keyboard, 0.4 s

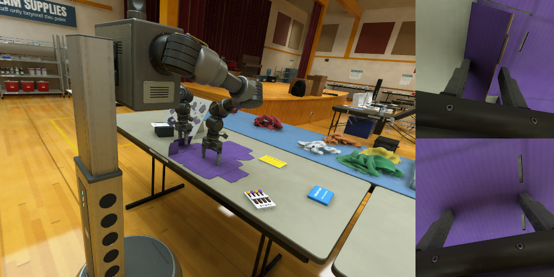R 68 504 1075, 0 100 0, 71 0 -71, 100. L -102 478 1241, 9 99 -9, 70 -13 -70, 44. Base. Camera 1319, 4 33 94, 99 -11 0

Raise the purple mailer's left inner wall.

L> a6 f18 w5 k1 l1
